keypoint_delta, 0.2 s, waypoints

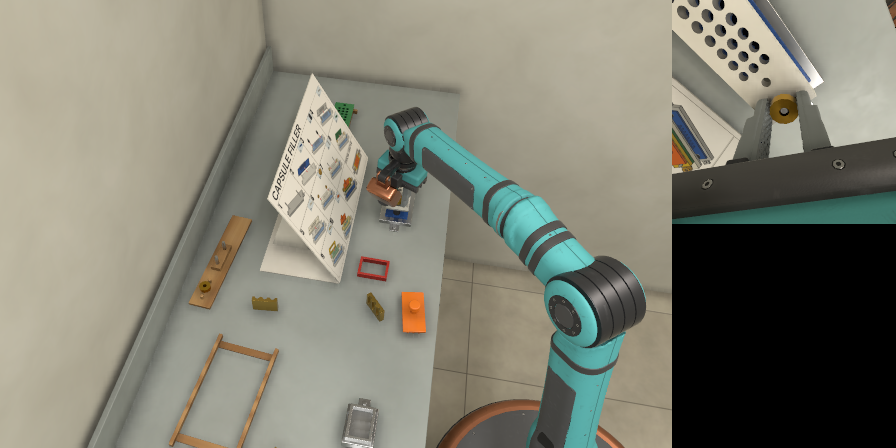R 159 1114 1001, 0 100 1, 81 0 -58, 25. Base. Camera 1185, 0 77 64, 100 -1 0

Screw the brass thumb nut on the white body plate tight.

R500499500506501489493501512 B500500500
